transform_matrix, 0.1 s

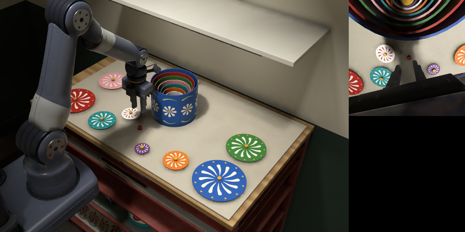R 471 10 108, 0 1 -100, 1 -100 -1, 33. Base. Camera -368 -825 1038, 60 48 -64, 62 -78 0
matrix: 1.000 0.012 0.005 0.471 0.012 -1.000 0.008 0.010 0.005 -0.008 -1.000 0.108; gripper: 0.033
base: 0.000 0.000 0.000

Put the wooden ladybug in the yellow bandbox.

matrix: 1.000 0.006 0.004 0.465 0.006 -1.000 -0.001 0.004 0.004 0.001 -1.000 0.079; gripper: 0.036
